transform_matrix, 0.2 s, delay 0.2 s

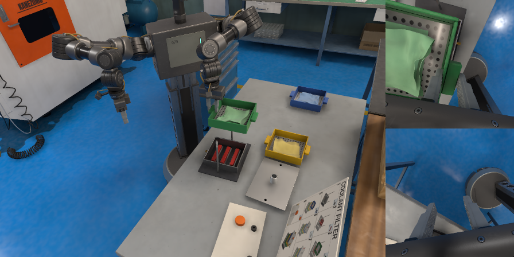R 413 -407 291, 0 0 -100, -100 -1 0, 49. L 514 -6 283, 0 0 -100, -66 -75 0, 26. Base. Camera 1496 -347 1041, -75 18 -64, 30 95 -9
right matrix: 0.006 -1.000 -0.001 0.413 -1.000 -0.006 0.002 -0.407 -0.002 0.001 -1.000 0.291; gripper: 0.049
left matrix: 0.748 -0.664 -0.003 0.514 -0.664 -0.748 -0.003 -0.006 0.000 0.004 -1.000 0.283; gripper: 0.026
base: 0.000 0.000 0.000

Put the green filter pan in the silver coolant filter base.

right matrix: 0.006 -1.000 0.000 0.413 -1.000 -0.006 0.003 -0.408 -0.003 0.000 -1.000 0.291
left matrix: 0.747 -0.665 0.007 0.514 -0.665 -0.747 0.000 -0.048 0.005 -0.005 -1.000 0.255; gripper: 0.000
base: 0.000 0.000 -0.001
